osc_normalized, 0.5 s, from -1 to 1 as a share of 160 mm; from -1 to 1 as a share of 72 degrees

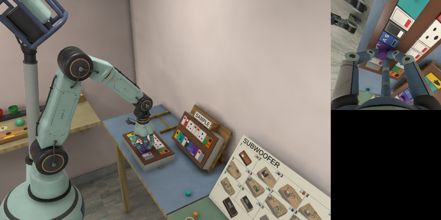R 374 85 873, 2 4 -100, 99 12 2, 15, tips 0 -26 146, 9 5 147, -9 5 147. Base. Camera 60 -991 1735, 31 80 -51, 93 -38 -2

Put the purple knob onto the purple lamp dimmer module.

[0.000, 0.000, 0.000, 0.000, 0.000, 0.000, 0.54, 0.000, -0.163, 0.015, 0.028, 0.028, -0.001, -0.030, 0.047, 0.011, 0.000, 0.000, 0.000]
